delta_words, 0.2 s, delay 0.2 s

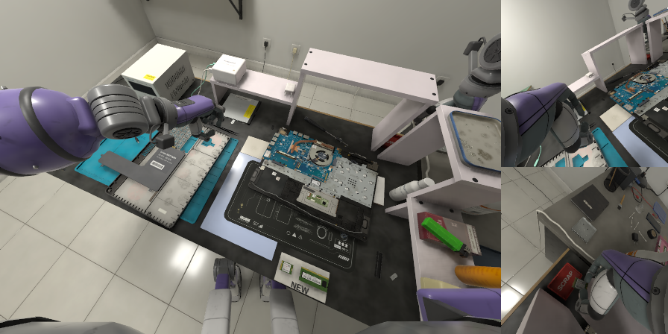R 502 397 332, -47 88 5, 84 46 -30, 7, tips 18 32 106, 18 63 108, 6 44 69, -10 41 61. L -93 365 299, 28 96 10, -55 24 -80, 5, tips 17 -32 106, 18 -62 107, 7 -43 74, -10 -40 66. Base. Head 0 63. Camera 499, 0 89 45, 100 0 0

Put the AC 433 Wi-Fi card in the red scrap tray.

R down 46 near 1 tipaway 0 close 7t500504498i501496498m500500500r500500500 L right 0 close 1t500499499i500500500m500500500r500500501 B500500500 E500499
